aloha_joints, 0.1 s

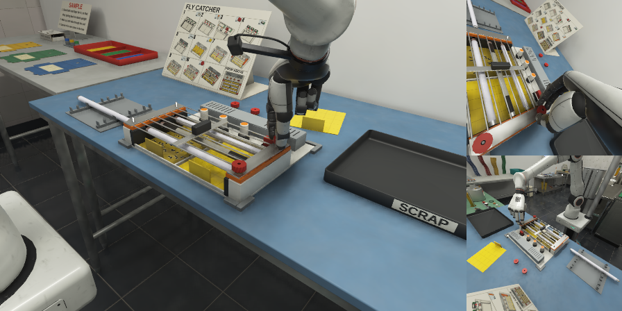R joints 31 16 104 27 63 -111, 588 -169 83, 0 -1 -100, 79 61 0, 18, tips 21 47 176, 34 86 178, 9 86 177, -15 61 79, -31 59 72. Torso joints 416. Base. Camera 69 -472 380, 67 55 -50, 64 -77 1
[0.549, 0.274, 1.822, 0.468, 1.097, -1.941, 0.13, 0.021, 0.047, 0.176, 0.034, 0.086, 0.178, 0.009, 0.086, 0.177, -0.015, 0.061, 0.079, -0.031, 0.059, 0.072, 0.416, 0.000, 0.000, 0.000]

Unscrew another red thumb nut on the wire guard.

[0.551, 0.407, 1.634, 0.291, 1.420, -2.268, 0.02, 0.021, 0.060, 0.172, 0.032, 0.080, 0.176, 0.009, 0.081, 0.175, -0.015, 0.062, 0.079, -0.030, 0.059, 0.072, 0.416, 0.000, 0.000, 0.000]
